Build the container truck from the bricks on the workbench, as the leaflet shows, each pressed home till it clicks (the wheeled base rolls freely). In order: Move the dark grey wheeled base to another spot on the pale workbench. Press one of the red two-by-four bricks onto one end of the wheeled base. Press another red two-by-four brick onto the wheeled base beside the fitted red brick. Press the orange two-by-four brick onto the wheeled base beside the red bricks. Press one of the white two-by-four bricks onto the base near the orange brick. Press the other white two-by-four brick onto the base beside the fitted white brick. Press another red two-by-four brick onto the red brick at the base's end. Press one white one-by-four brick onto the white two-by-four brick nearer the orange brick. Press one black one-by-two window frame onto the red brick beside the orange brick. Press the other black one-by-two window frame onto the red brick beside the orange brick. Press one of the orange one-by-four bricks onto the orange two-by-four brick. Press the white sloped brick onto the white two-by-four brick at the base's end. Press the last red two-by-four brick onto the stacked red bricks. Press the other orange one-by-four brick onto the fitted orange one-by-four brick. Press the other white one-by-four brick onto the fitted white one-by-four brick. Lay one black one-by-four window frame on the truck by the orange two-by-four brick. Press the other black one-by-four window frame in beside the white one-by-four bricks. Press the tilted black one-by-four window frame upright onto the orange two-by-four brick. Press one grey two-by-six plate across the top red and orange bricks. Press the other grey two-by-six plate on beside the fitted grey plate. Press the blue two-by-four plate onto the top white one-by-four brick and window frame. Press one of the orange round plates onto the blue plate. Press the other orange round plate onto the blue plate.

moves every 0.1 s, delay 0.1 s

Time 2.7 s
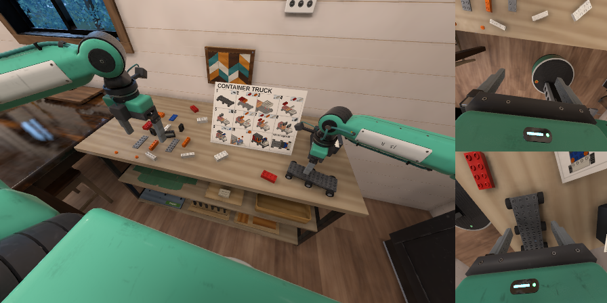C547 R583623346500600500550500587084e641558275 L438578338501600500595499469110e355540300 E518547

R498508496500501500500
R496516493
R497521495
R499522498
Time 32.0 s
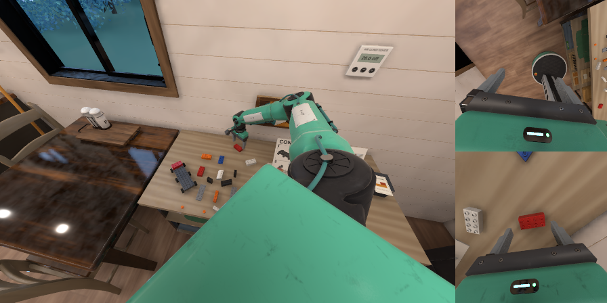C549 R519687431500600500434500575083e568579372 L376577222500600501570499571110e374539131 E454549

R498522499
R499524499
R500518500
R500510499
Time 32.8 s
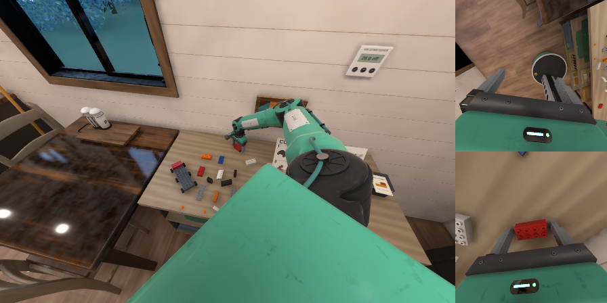C549 R519698431500600500434500575083e563586372 L376577222500600501570499571110e374539131 E454549

R500499499500500500500
hold
hold
hold
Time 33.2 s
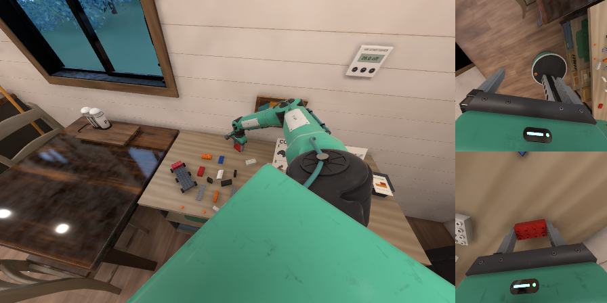C549 R519697431500600500434500575063e563585372 L376577222500600501570499571110e374539131 E454549

R492487494500504500500
R482475489500508500500
R467473482500515500500
R454479474500522500500
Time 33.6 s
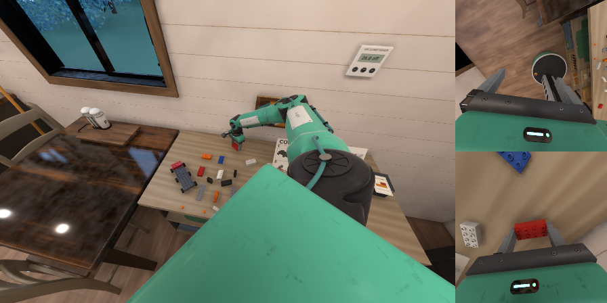C549 R513691428500600500441500581063e564582372 L376577222500600501570499571110e374539131 E454549

R446483470501527500500e477491508
R446487470501529500500e473494507
R446489470500531500500
R447491470500532500500
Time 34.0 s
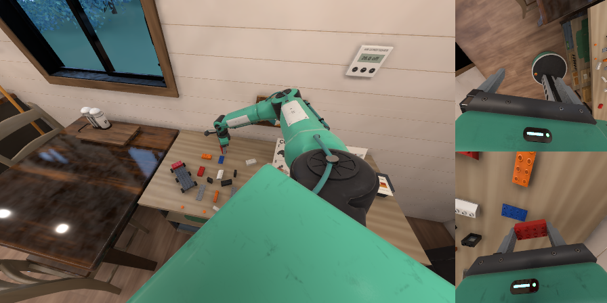C549 R490685415501600500478500598063e558578375 L376577222500600501570499571110e374539131 E454549

R446491470501533501500
R447491470501533501500
R447491470500533500500
R447492470500532500500e457503498
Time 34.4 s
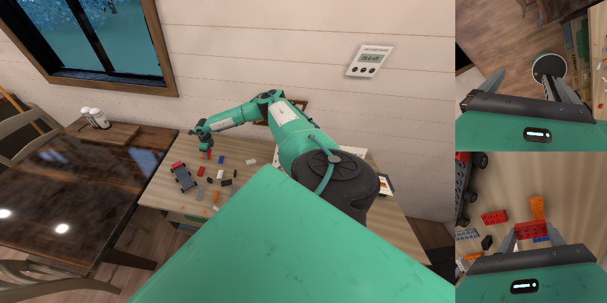C549 R464680401501600500533500594063e540579376 L376577222500600501570499571110e374539131 E454549

R446493470500531501500e456503496
R446493470500530501500e453504494
R447496470500528500500e453507490
R450498471501525500500
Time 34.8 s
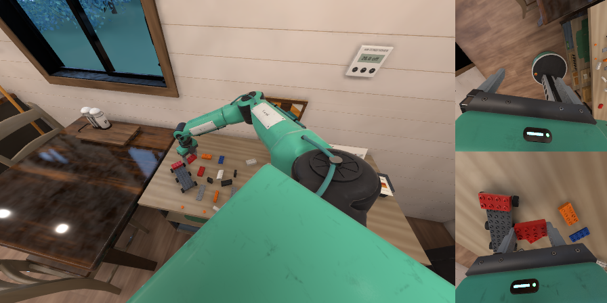C549 R443678389501600499567500574063e526580374 L376577222500600501570499571110e374539131 E454549

R462503477501518501500
R474507484500511501500
R488506493500505501500
hold
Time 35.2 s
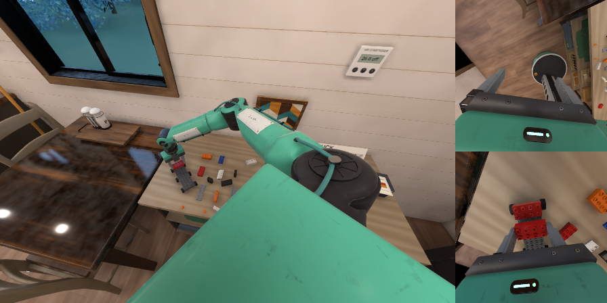C549 R428681381501600499583500556063e510584369 L376577222500600501570499571110e375539131 E454549

hold
R502499500500500500500
hold
R503500499499500500500
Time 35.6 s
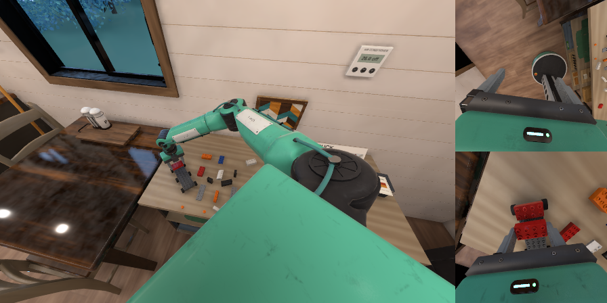C549 R428681381501600499583500556063e510584369 L376577222500600501570499571110e375539131 E454549

R505502499499500501500
R504505499
R502507499
R501509499
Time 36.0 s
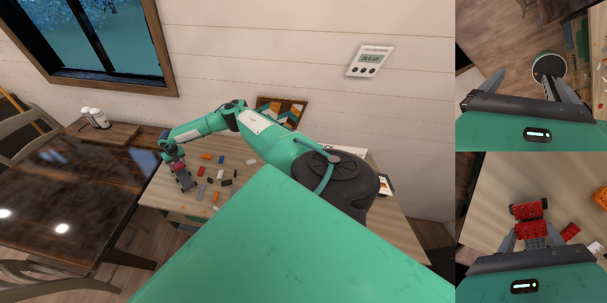C549 R428683380500600498583501556063e511585369 L376577222500600501570499571110e375539131 E454549

R501510500
R501509501
R500506502
R500505501
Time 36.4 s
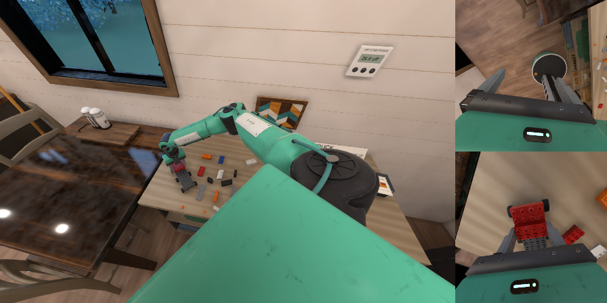C549 R428687381500600498583501556063e510588368 L376577222500600501570499571110e375539131 E454549

R501505500
R501508499
R501511499
R502515498
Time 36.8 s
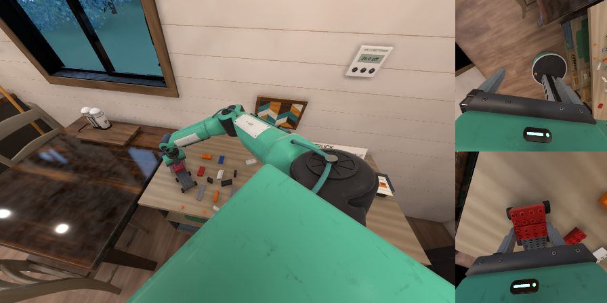C549 R428689381500600498583501556063e508589367 L376577222500600501570499571110e374539131 E454549

R503518497
R502516498
hold
hold
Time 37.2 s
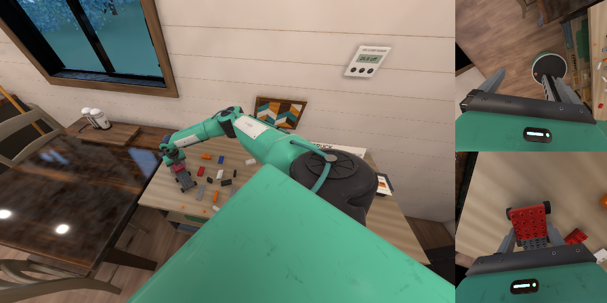C549 R427690382499600498583501556063e507590368 L375577223500600501570499571110e374539132 E454549

R503516497
hold
hold
R503508497
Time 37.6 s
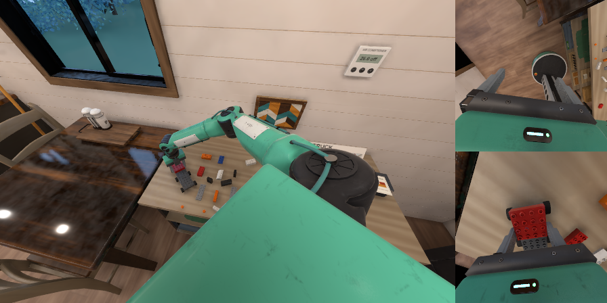C549 R427690383499600498583501556063e506590368 L375577223500600501570499571110e374539132 E454549

R503501497499500499510
R502499498
hold
hold
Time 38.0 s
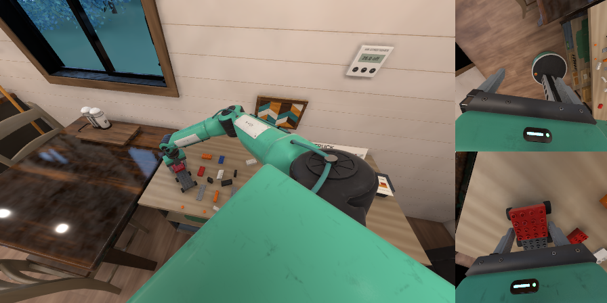C549 R428690381500600497583501556073e508590367 L376577222501600501570499571110e375539131 E454549

R502494499
R502483500
R505472503500502500505
R523475517501513500500
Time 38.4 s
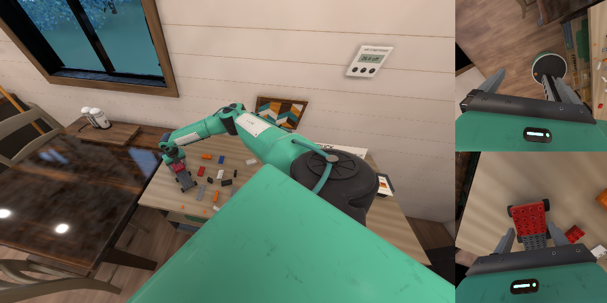C549 R429683381500600498584501555078e511586369 L376577222500600501570499571110e375539131 E454549

R542487533501525501506
R552497540500532501500e539493512
R552503540500532500500
R550507539501531499500
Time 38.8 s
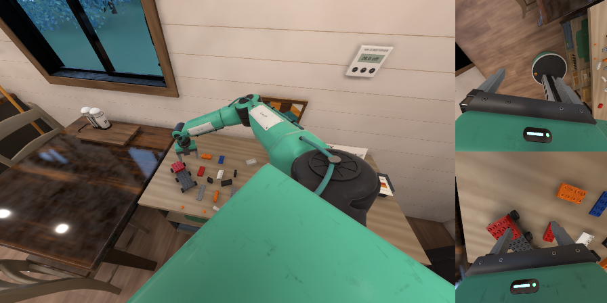C549 R445680394499600499598501521084e524582373 L376577222500600501570499571110e374539131 E454549

R549511538501529499500
R539514529501522500500
R526516519501514500500
R512510509
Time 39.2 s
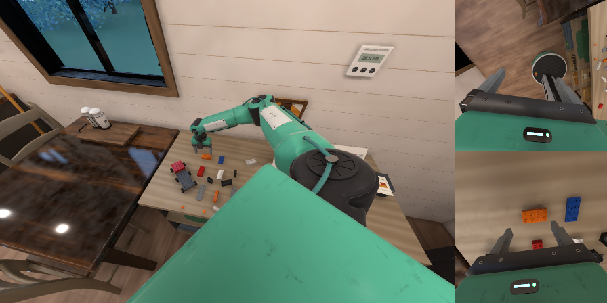C549 R463685409500600500599500483084e536583375 L376577222500600501570499571110e374539131 E454549

R505503502
R501499499500500500500
hold
R500501499
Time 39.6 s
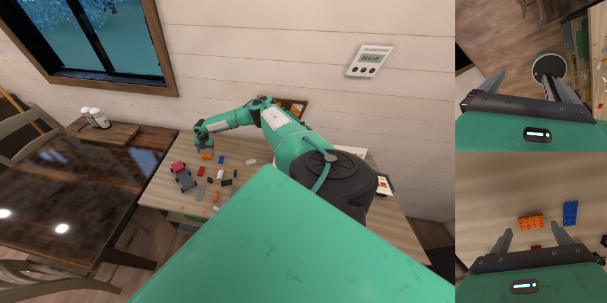C549 R465687410500600500598500480084e537585374 L376577222500600501570499571110e374539131 E454549

R501510499
R502520499
R502522499
R501518499
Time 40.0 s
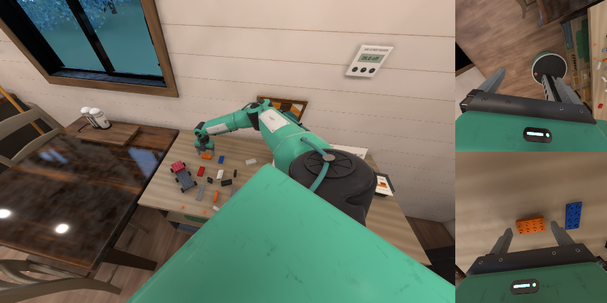C549 R466694410500600500598500480084e534589373 L376577222500600501570499571110e374539131 E454549

R501509499
hold
R501499500
R501499500500500500466
hold
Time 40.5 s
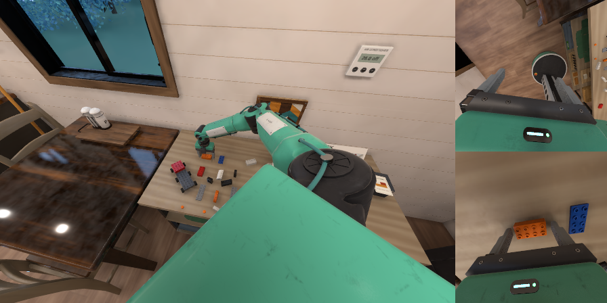C549 R466697410500600500598500480084e533590372 L376577222500600501570499571110e374539131 E454549

hold
hold
hold
hold
R499485497
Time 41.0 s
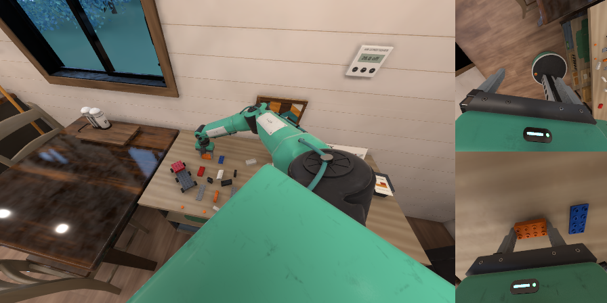C549 R466697410500600500598500480063e533590372 L376577222500600501570499571110e374539131 E454549

R495472494500497500500
R486465484500489500500
R477467473500482500500e495481505
R469473465500477500500
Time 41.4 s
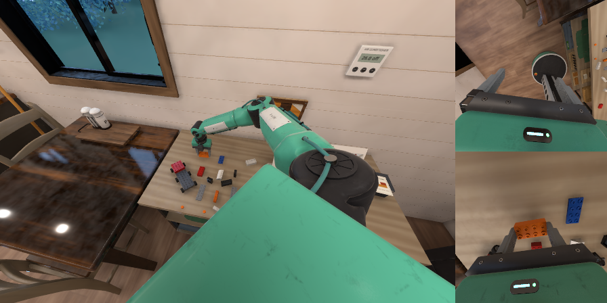C549 R461686405500600500600500491063e536585374 L376577222500600501570499571110e374539131 E454549

R466482461500474499500
R464488459500473499500
R463491459500474500500
R466495460500476500500
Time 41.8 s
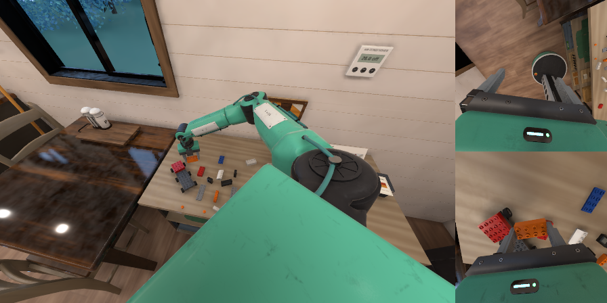C549 R446678389501600501595499530063e529580375 L376577222500600501570499571110e375539131 E454549

R468498462500479500500
R475504472500485501500
R484508481500492501500e480504494
R494506491500497500500e488502496
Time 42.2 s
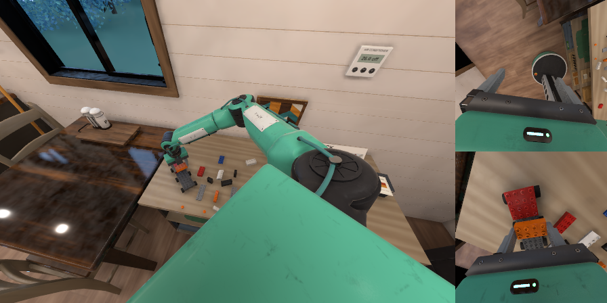C549 R434679375500600501584499554063e518582372 L376577222500600501570499571110e375539131 E454549

R499501497500499500500
hold
hold
hold
